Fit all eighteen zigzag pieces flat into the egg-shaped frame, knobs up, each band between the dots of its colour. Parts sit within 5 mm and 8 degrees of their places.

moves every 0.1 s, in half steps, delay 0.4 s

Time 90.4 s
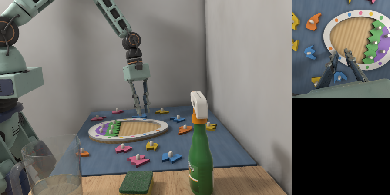C512 R496577544514597481421499439025e434439554

R616502509503406496500
R616502511502404498500
R612502509503406496500
R592510506505424497500
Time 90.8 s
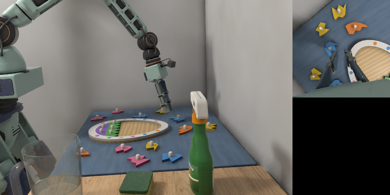C512 R522577546525597495482499402025e445447536

R568518504504444499500
R536514503502468498500
hold
R500498502
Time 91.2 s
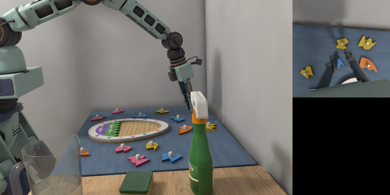C512 R545578548524596513546501411025e455468516

hold
R500504500
R500514500
R498526498
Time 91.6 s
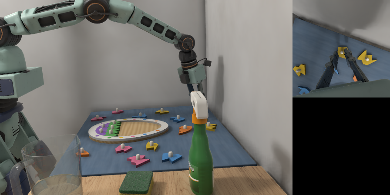C512 R550579549522596517558501419025e457476515

R500528500
R500522500
R500514500
R500506500500500500475
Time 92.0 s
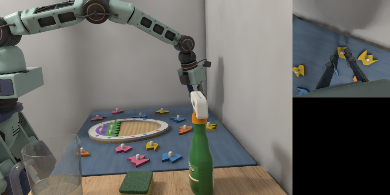C512 R550582548522596517558501419025e457478515

hold
hold
hold
hold
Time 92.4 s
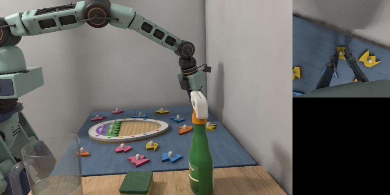C512 R550585548522596517558501419025e458480515

hold
R500496500
R500472500
R496446499500502500500
